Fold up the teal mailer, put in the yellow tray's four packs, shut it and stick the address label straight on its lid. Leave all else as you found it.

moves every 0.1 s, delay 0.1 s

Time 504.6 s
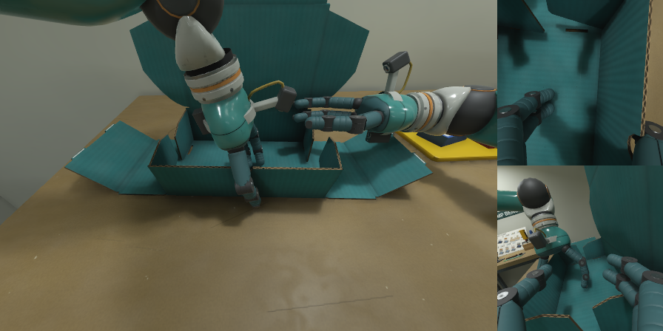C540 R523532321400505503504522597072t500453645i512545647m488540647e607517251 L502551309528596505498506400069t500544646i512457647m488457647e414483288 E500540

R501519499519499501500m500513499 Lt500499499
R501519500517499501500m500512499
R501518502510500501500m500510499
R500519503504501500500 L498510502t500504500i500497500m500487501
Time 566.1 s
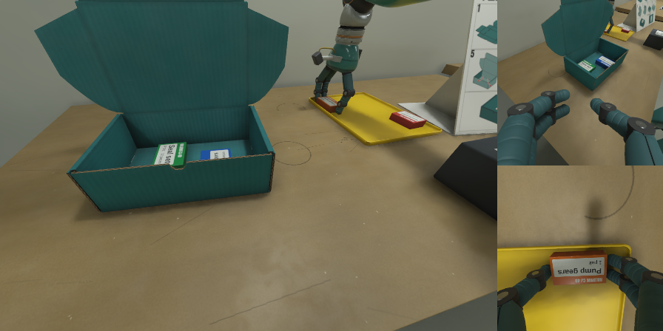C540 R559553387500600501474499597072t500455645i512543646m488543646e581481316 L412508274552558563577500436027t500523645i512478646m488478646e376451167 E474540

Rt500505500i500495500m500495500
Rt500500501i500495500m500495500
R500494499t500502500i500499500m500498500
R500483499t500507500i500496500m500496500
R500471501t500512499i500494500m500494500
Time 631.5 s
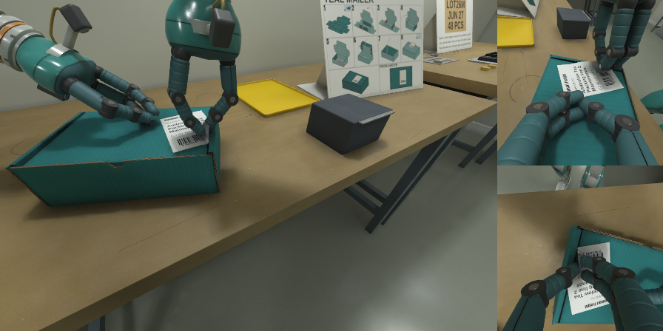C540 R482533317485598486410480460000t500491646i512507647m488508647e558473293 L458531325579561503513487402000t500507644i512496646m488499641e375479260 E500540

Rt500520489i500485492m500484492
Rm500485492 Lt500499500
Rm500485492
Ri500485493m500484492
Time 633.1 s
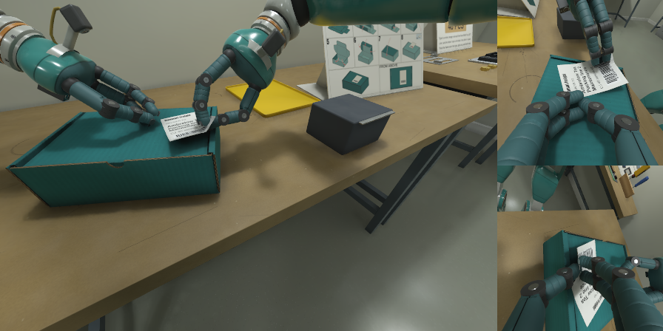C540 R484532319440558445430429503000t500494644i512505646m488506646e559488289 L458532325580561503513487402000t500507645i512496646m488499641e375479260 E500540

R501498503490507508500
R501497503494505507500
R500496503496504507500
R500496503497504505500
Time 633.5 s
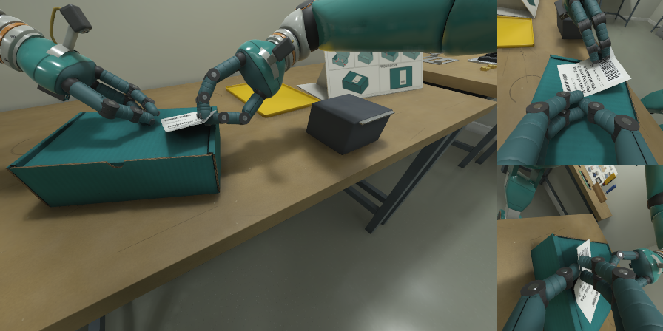C540 R484531320428541444440422519000t500494644i512505646m488506646e558493287 L458532325579561503513487402000t500507645i512496646m488499641e375479260 E500540

R500496503498503504500
R499495503
R499495503
R499495504500500500500
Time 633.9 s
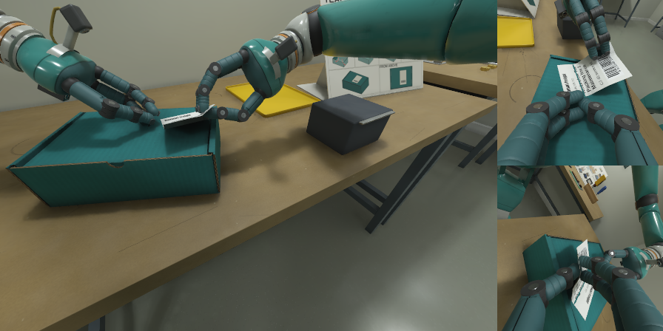C540 R484529321424536446445420523000t500494644i512505646m488506646e559494286 L458532325580561503513487402000t500507645i512496646m488499641e376479260 E500540

R499496504
R498496504
R499495504
R499495503
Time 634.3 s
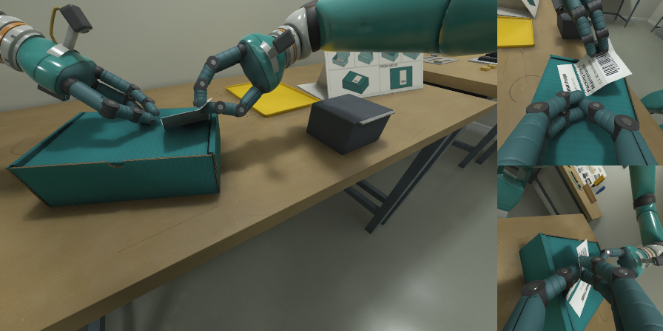C540 R483527323424536446445420523000t500494644i512505646m488506646e557493287 L458532325580561503513487402000t500507645i512496646m488499641e376479260 E500540

R500493502
R500492502
R500494501
R499496501
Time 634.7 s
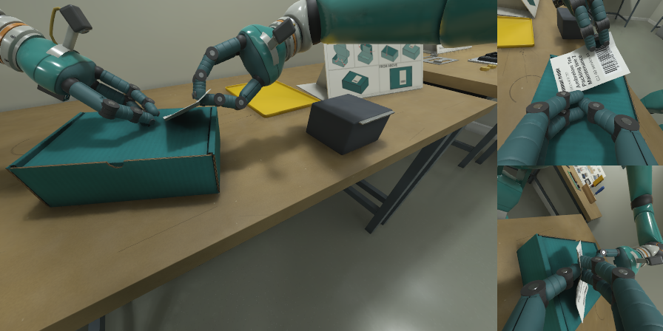C540 R483524323424536446445420523000t500494644i512505646m488506646e556491288 L458532325579561503513487402000t500507645i512496646m488499641e375479260 E500540

R499496502t500517491
R498495503
R498496504
R498496504
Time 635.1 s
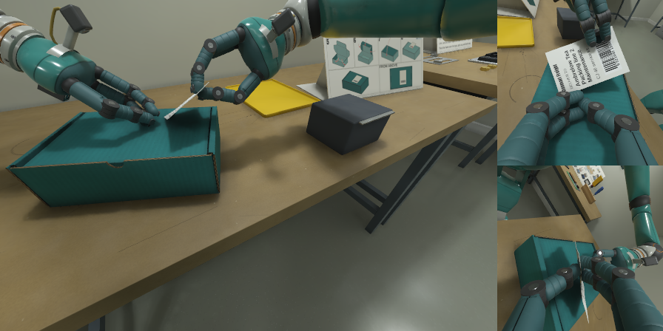C540 R482522324424536446445420523000t500494644i512505646m488506646e556490288 L458532325579561503513487402000t500507645i512496646m488499641e375479260 E500540

R497496504
R498495503
R499495502
R500495502
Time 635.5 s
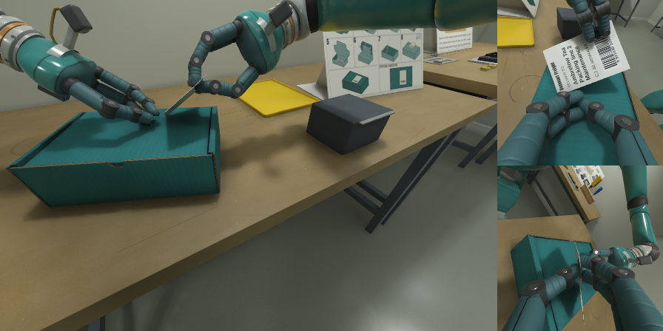C540 R482520325424536445445420523000t500494644i512505646m488506646e554488289 L458532325580561503513487402000t500507645i512496646m488499641e376479260 E500540

R499495502
R499495501
R500494500
R500496501
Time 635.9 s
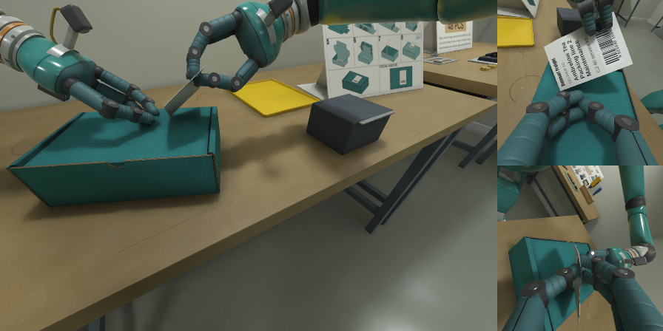C540 R482518325424537446445420523000t500494644i512505646m488506646e554487289 L458532325580561503513487402000t500507645i512496646m488499641e376479260 E500540

R500498501
hold
hold
hold
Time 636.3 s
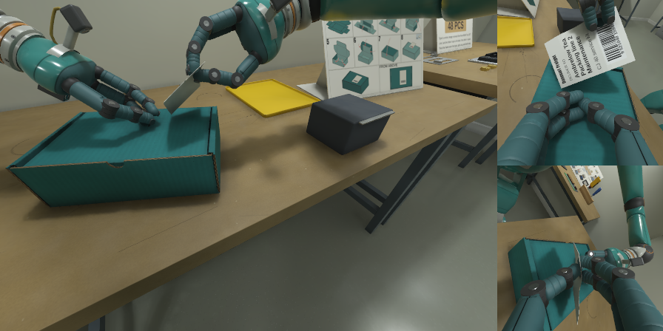C540 R482517325424536446445420523000t500494644i512505646m488506646e555487289 L458532325579561503513487402000t500507645i512496646m488499641e375479260 E500540

R499495499 L498499497499500501500e498494499
R499489498 L495488498500500500500e495488497
R499487497e512497501 L490478502500499500500t500502500i500499500m500494503
R497491495500501501500e511499500 L485473503498499502500t500506501i500495501m500494502
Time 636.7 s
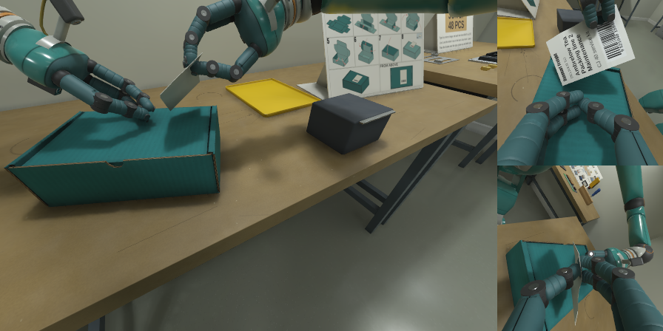C540 R481513325424537446445420523000t500494644i512505646m488506646e557487289 L456528324579561503514487402000t500506645i512496646m488494645e374476260 E500540

R493498494501504503500 L476474503495497506500t500508501i500493501m500494501
R489504493502507504500 L469477504493496508500
R485508493503511507500 L469482504493495508500t500503500m500498500
R480509492504514509500 L474487503494496508500
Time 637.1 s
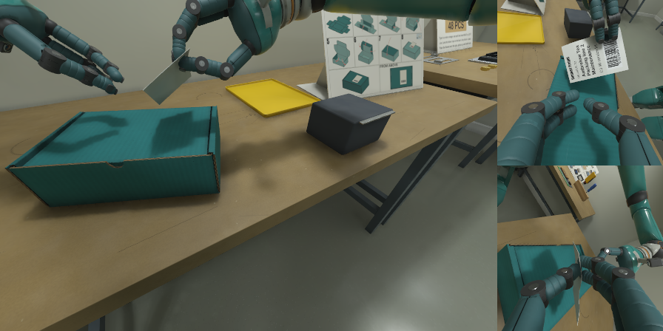C540 R477513322419535452450417524000t500494644i512505646m488506646e564490288 L445517326574568502520482404007t500514646i512490647m488488646e372468258 E500540

R479511492504516510500t500516491i500485492m500483491 L485494501496498505500t500499500
R478510492505516511500 Lm500501500
R481511493505515510500
R484509494504512507500 L500501501t500499500
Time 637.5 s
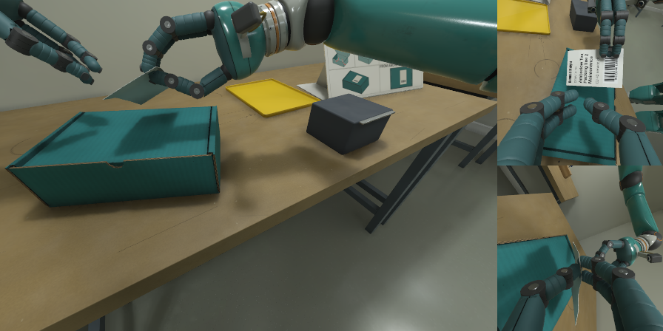C540 R468516319406524475469409527000t500494644i512505646m488506646e573503280 L440515326570572501524479405007t500513645i512489647m488488646e371463257 E500540

R491506497502507504500 Lt500499500
hold
hold
hold
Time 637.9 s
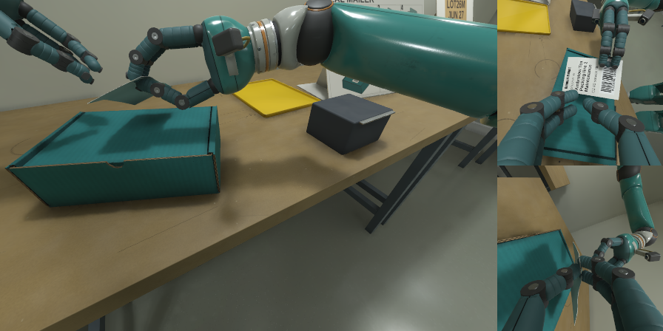C540 R465518318403519484477407527000t500494644i512505646m488506646e574510276 L440514327570572501524479405006t500512645i512489647m488489646e372464257 E500540

hold
hold
R500501499
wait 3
R500505500
R500510500e500501500
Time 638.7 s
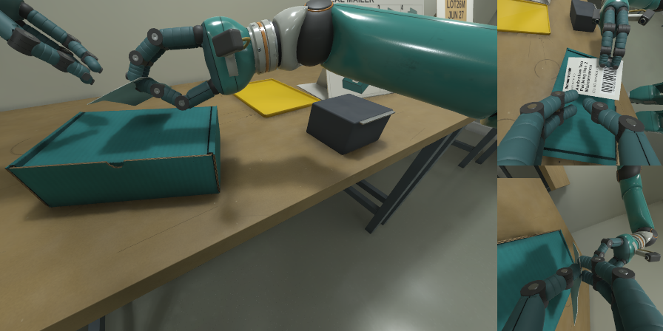C540 R465518318403519483477407527000t500494644i512505646m488506646e574510276 L440515327570572501524479405006t500512645i512489647m488489646e372464257 E500540

R499513499500500499500e499501500
R500513500501499498500
R503513499501498495500
R505512498501498492500
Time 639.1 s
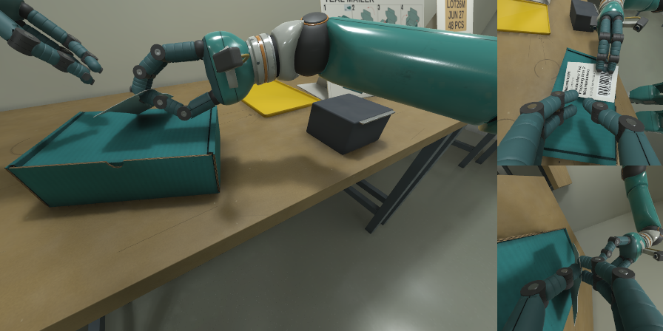C540 R465522318404521483475407526000t500494644i512505646m488506646e574511275 L440515327570572501524479405006t500512645i512489647m488489646e372464257 E500540

R505510498501497490500
R504510497500497487500
R501509498501496484500
R499508498501495482500
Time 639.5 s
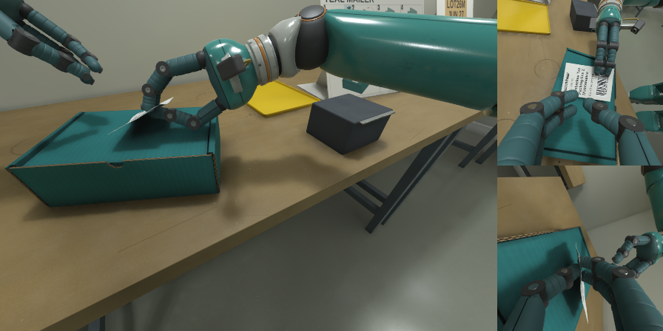C540 R467528317409535479461411524000t500494644i512505646m488506646e575506278 L440515327570572501524479405006t500512645i512489647m488489646e372464257 E500540

R498507498501495483500
R498505499501496485500
R498502499501498491500
hold
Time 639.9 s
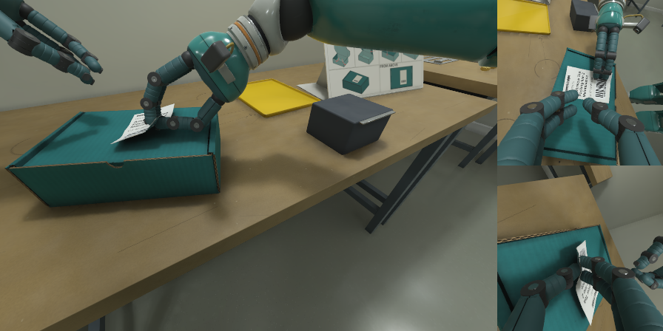C540 R466531316421556474439423520000t500494644i512505646m488506646e571496285 L440515327570572501524479405006t500512645i512489647m488489646e372464257 E500540

hold
R500500500
hold
hold
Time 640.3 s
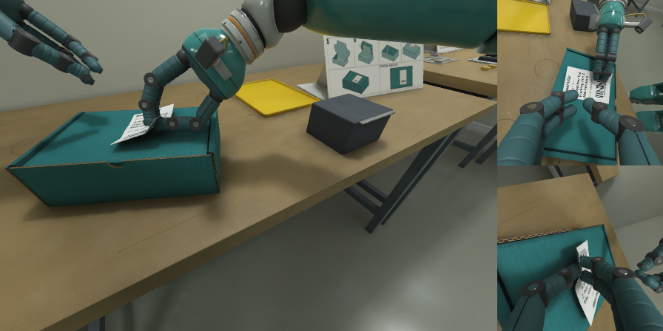C540 R466531316423558474437425519000t500494644i512505646m488506646e570495285 L440515327570572501524479405006t500512645i512489647m488489646e372464257 E500540

hold
R500500500
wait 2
Rt500515492 L513506502508516495500
L527513504515532490500
L535519505518539489500
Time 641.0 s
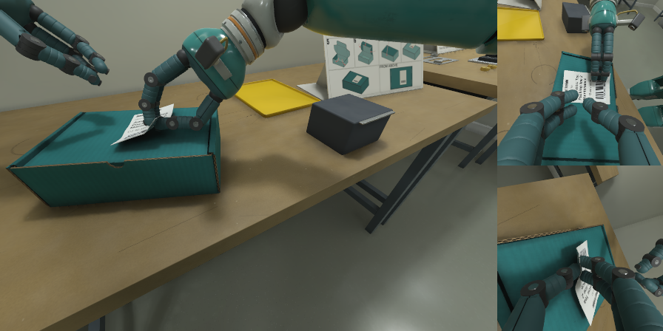C540 R466531316423558474437425519000t500494644i512505646m488506646e570495285 L443516327573569495507486401006t500512645i512489647m488489646e373466259 E500540

L533518506518537489500e536528534
R500499500 L526520503514527492500
L517520501508514496500
L509520500503506498500
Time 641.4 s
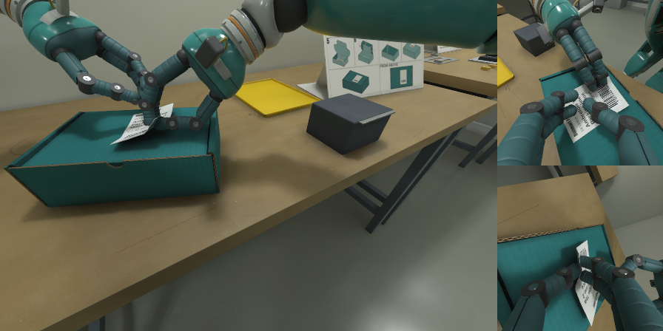C540 R466531316423558474437425519000t500494644i512505646m488506646e570495285 L456524328575562476462509408006t500512645i512489647m488489646e386478272 E500540

L504520500
L501518500
L501514500
L499512499
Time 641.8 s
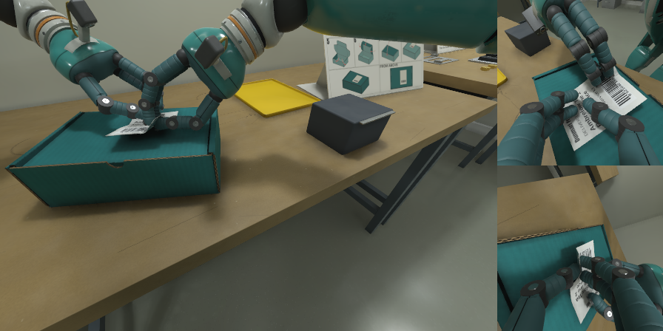C540 R466531316423558475437425519000t500494644i512505646m488506646e570495285 L458531329575561474459512409005t500512645i512489647m488490645e390483274 E500540

L498510498m500498502
L498504498m500497503
L495498498
L486497497m500498503
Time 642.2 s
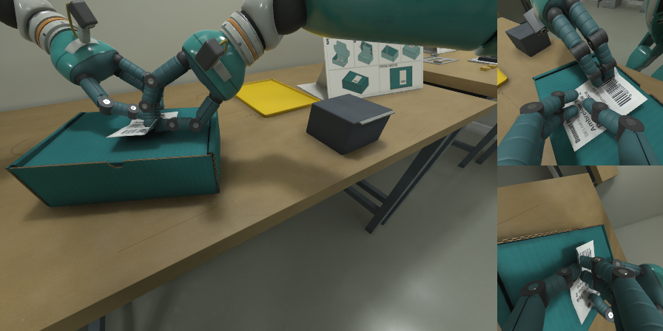C540 R466532316423558474437425519000t500494644i512505646m488506646e570495285 L458531329575561475459512409006t500512645i512489647m488490646e390484274 E500540

L479498497m500499502
L484504498
L493510499m500501499
L498512500
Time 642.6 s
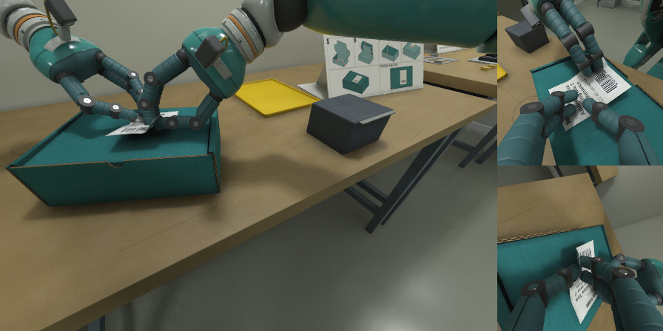C540 R466531316423558475437425519000t500494644i512505646m488506646e570495285 L452530328575561475459512409007t500512645i512489647m488487648e388483272 E500540

L498510500m500502499e500499501
L497503499
L501497500
L520495502
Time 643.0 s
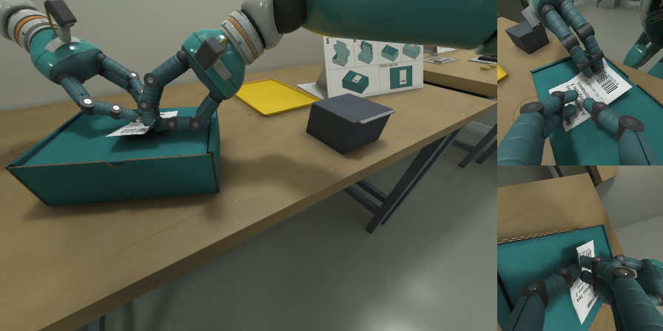C540 R466531316423558474437425519000t500494644i512505646m488506646e570495285 L452530328575561474459512409007t500512645i512489647m488487647e388482272 E500540

L537496503m500502499
L531501502
L513507500
L502513500m500499500
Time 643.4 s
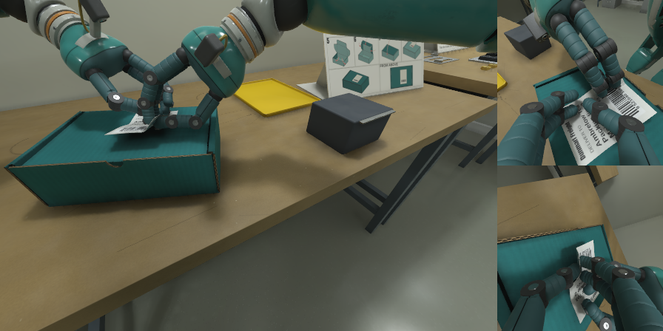C540 R466531316423558474437425519000t500494644i512505646m488506646e570495285 L463530329575561474459511409005t500512645i512489647m488490646e391483275 E500540

L500516499
L499517498
Lm500497503
Lm500496504
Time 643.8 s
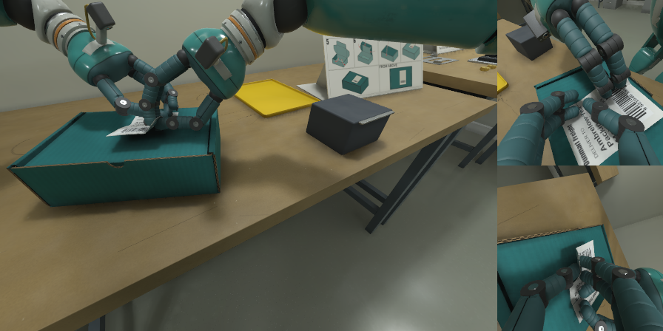C540 R466531316423558475437425519000t500494644i512505646m488506646e570495285 L464531329576560475460513409004t500512645i512489647m488492643e392485276 E500540

Lm500495505
Lm500494506
Lm500493506
Rt500512494i500489494m500487493 Lm500492506
R499498502t500504498i500496498m500495498 Lm500491506
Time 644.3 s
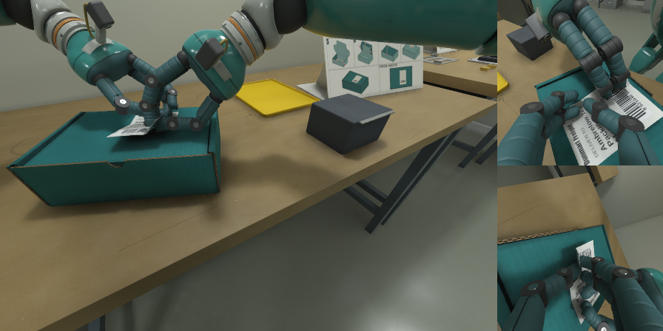C540 R466531316423558474437425519000t500494644i512505646m488506646e570495286 L463531330576560475460514409004t500512645i512489647m488493644e392485276 E500540

R498497502t500499500i500501500m500501500 Lm500490506
Rt500498500i500502500m500502500
R499498501t500497500i500503500m500503500 Lm500489506
R500499499t500496500i500504500m500504500 Lm500488506
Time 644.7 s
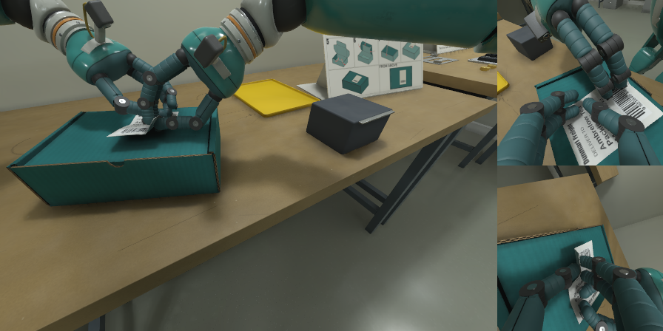C540 R466531316423558474437425519000t500492644i512506646m488508646e570495286 L463531330576560475460514409004t500512645i512489647m488492645e392484276 E500540

R500499497t500494500i500507500m500505500
R501500496t500493501 Lm500487506
R501499495t500493501m500503500 Lm500486506
R501499495t500495501i500502501e505496500 L498517498
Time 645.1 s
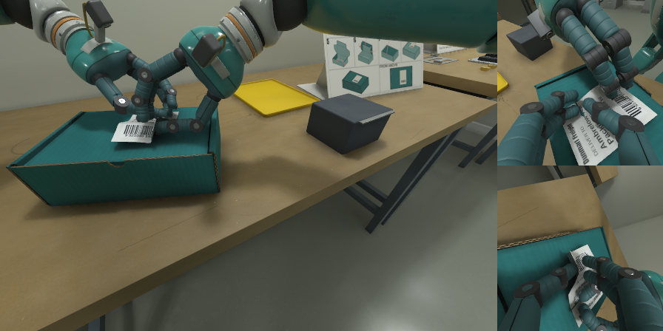C540 R466530315423558475437425519009t500486645i512512646m488512646e571495286 L463530329576560475460514409004t500512645i512489647m488492645e392484276 E500540

R501499493 Lm500485507
R501498491 Lm500484507
R500500501500500500500 L500500501500500500500m500483507
R499500503499499500500 Lm500482507
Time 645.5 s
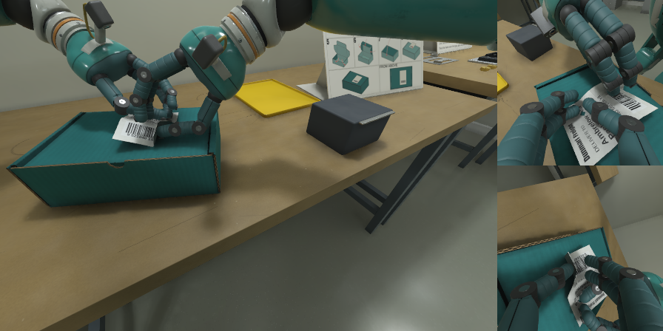C540 R466530314422558476437424519014t500482645i512514647m488514646e573494285 L463531329576560475460513410004t500512645i512489647m488493646e392485275 E500540

R500500504 Lm500484505
Rt500501500 Lm500492501
Rt500502500 Lm500497499
Rt500503500 Lm500502498
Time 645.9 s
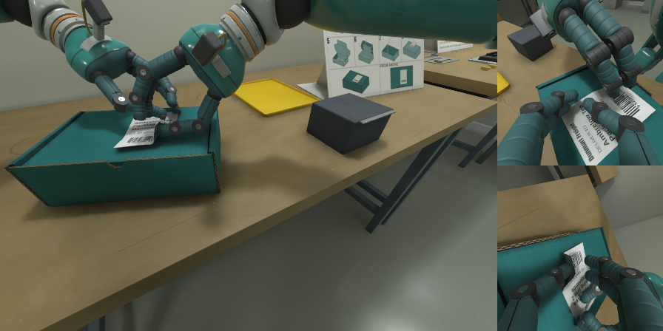C540 R466530314423558475437425519016t500480646i512514647m488514646e572494285 L464530329576560475460514410012t500512645i512489647m488477652e392484275 E500540

Rt500503500 Lm500507497
Lm500510497
Rt500502499 Lm500509497
Li500499500
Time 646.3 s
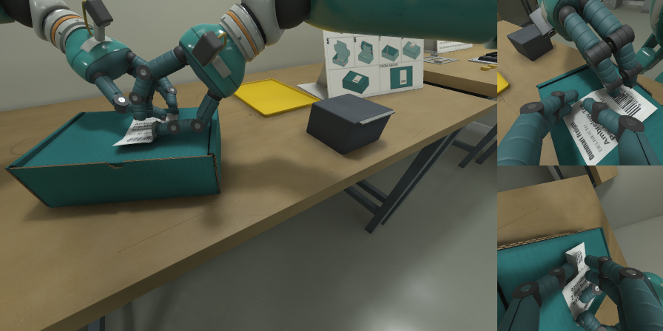C540 R466530314423558475437425519013t500484646i512514647m488514646e572494285 L463530329576560475460514410009t500512645i512489647m488482649e392484275 E500540

L499498499
L497494499
L492494499497498500500
L487498497493496501500
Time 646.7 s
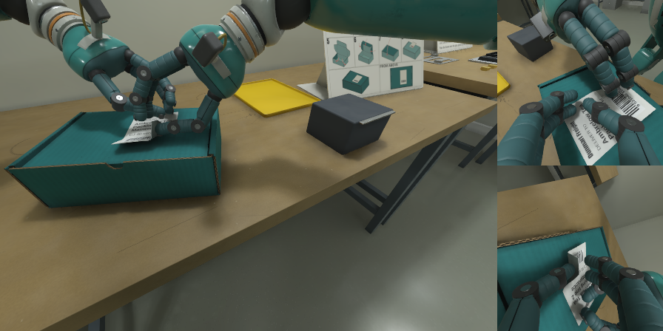C540 R466530314423558475437425519012t500485645i512514647m488514646e572494285 L463529329576560475460514410007t500512645i512489647m488488647e392484275 E500540

L479501495488493501500
L473502494484490501500
L478505496487492501500
Rt500499501 L488507497492496501500
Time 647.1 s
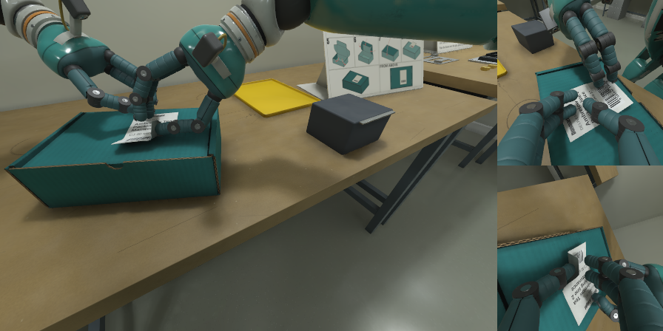C540 R466530314423558475437425519012t500485645i512514647m488514646e572494285 L454528327578557473469498405007t500512645i512489647m488488647e388483272 E500540

R500501500 L496512498
L499516499
L499515499
hold
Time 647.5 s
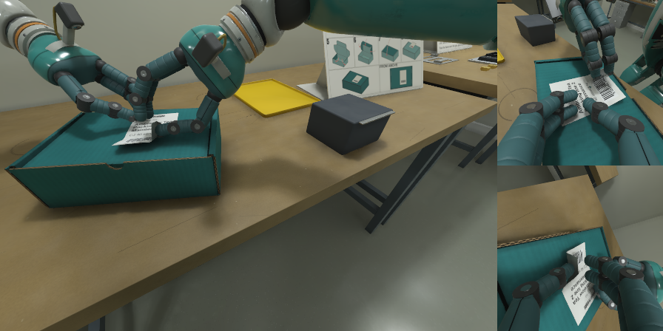C540 R466530314423558475437425519013t500483646i512514647m488514646e572494285 L452530327579555473472492404006t500512645i512489647m488490645e388485272 E500540

R499501499 Lm500497502
R500500499t500501499 Lm500496503
R500500498
R500499498 Lm500495504
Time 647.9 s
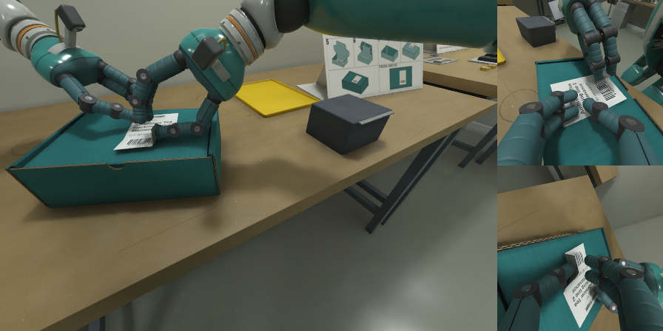C540 R466531314423558475437425519013t500483646i512514647m488514646e572495285 L452531328579554473472493404005t500512645i512489647m488491645e389485272 E500540

R499499497 Lm500494504
R499498497 Lm500493504
R500498497t500502499
R500498498 Lm500492504
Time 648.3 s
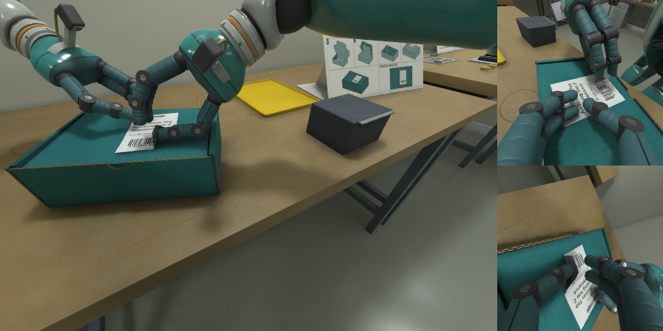C540 R466531313423558475437425519014t500483646i512514647m488514646e573495285 L452530328579554473472493404005t500512645i512489647m488492645e389485272 E500540

Rt500503499 Lm500491505
hold
Lm500490505
R499499498
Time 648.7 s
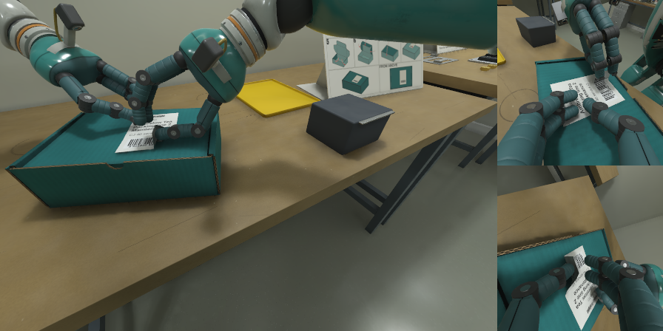C540 R466531312423558475437425519013t500484646i512514647m488514646e573495285 L452530328579554473472493404005t500512645i512489647m488491646e388485272 E500540

R500499498 Lm500489505
R500499497
R500500498t500500501 Lm500488505
R500500499t500499500
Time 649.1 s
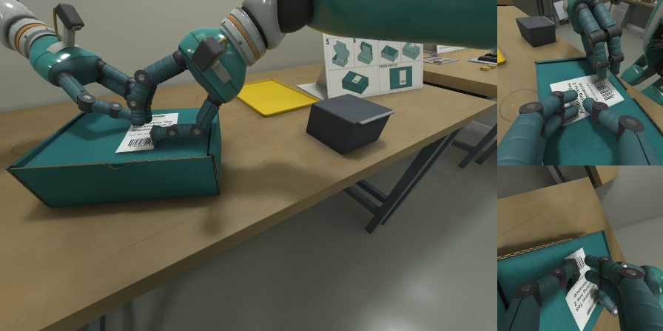C540 R466531311423558475437424519011t500485645i512514647m488514646e573495285 L451530328579555473472493404006t500512645i512489647m488491646e388485272 E500540

R500500499t500499500 Lm500488505
Lm500487505
hold
Lm500486505
